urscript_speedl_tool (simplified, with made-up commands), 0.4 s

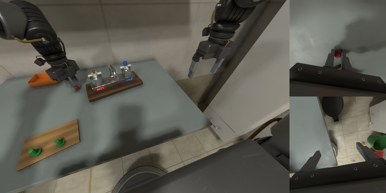R 250 224 367, 0 100 0, 95 0 31, 110. L -358 320 385, 1 100 0, 27 0 96, 20. Base. Head -18 45. Camera 342, 0 71 70, 100 0 0

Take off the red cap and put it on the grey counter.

right: speedl(in_tool([0.000, 0.000, 0.000, 0.00, 0.00, 0.00]), a=5)
right: rq_move(0)
left: speedl(in_tool([-0.001, 0.001, 0.014, 0.00, 0.00, 0.00]), a=5)
left: rq_move(163)
set_base([0.000, 0.000, 0.000])
set_head([0.00, 0.00])
